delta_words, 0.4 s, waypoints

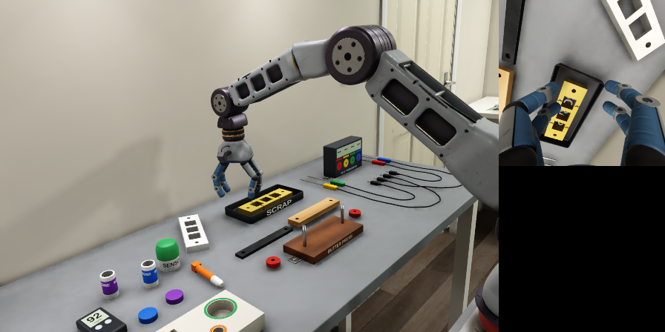R -60 405 1048, 1 100 0, -93 0 35, 68, tips 18 -42 146, 18 43 146, -18 42 146, -18 -43 146. Base. Camera 483, -2 30 95, 100 7 0

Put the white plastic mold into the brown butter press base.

R left 78 down 1 near 59 tipnear 1 ccw 26 open 1t500500500i500500500m500500500r500500500
